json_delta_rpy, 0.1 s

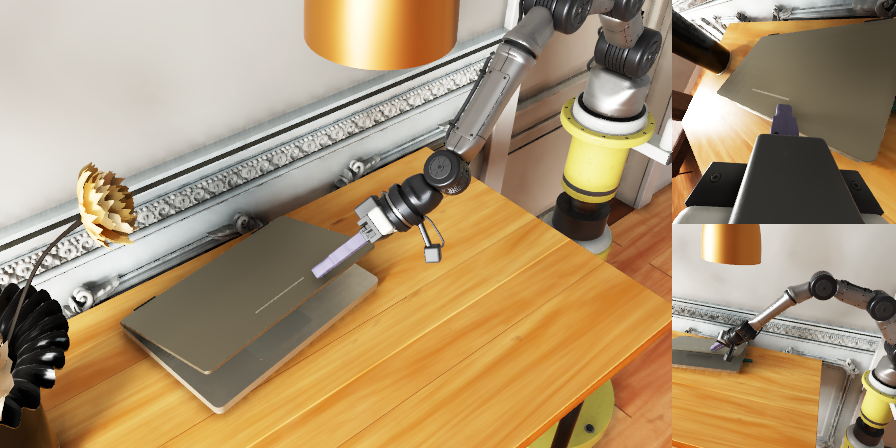R 689 -15 864, 69 -34 -63, -72 -40 -57, 0. Camera 1162 622 1628, -47 -60 -65, -79 62 0

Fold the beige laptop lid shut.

{"arm": {"position": {"x": -0.3, "y": 2.8, "z": -11.9}}}
